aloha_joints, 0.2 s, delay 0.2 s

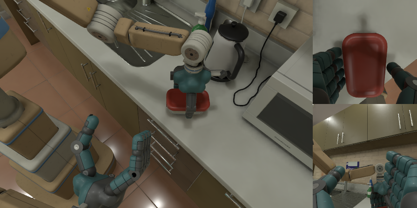R joints 35 0 47 125 -96 -9, 534 53 306, -14 83 53, 99 17 0, 99, tips 0 -64 180, 43 61 183, 14 61 183, -14 61 183, -43 61 183. L joints 34 26 68 24 -99 118, 602 391 66, 5 1 -100, 47 -88 1, 108, tips 0 69 179, 43 -66 183, 14 -66 183, -14 -66 183, -43 -66 183. Torso joints 668. Camera 703 -85 757, -24 48 -84, 88 48 2
[0.600, 0.457, 1.181, 0.425, -1.731, 2.061, 0.69, 0.000, 0.069, 0.179, 0.043, -0.066, 0.183, 0.014, -0.066, 0.183, -0.014, -0.066, 0.183, -0.043, -0.066, 0.183, 0.613, 0.002, 0.812, 2.181, -1.674, -0.151, 0.64, 0.000, -0.064, 0.180, 0.043, 0.061, 0.183, 0.014, 0.061, 0.183, -0.014, 0.061, 0.183, -0.043, 0.061, 0.183, 0.668]

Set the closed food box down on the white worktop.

[0.601, 0.464, 1.196, 0.432, -1.746, 2.065, 0.71, 0.000, 0.070, 0.181, 0.043, -0.066, 0.184, 0.014, -0.066, 0.184, -0.014, -0.066, 0.184, -0.043, -0.066, 0.184, 0.613, 0.002, 0.811, 2.181, -1.675, -0.151, 0.64, 0.000, -0.064, 0.180, 0.043, 0.062, 0.183, 0.014, 0.062, 0.183, -0.014, 0.062, 0.183, -0.043, 0.062, 0.183, 0.668]
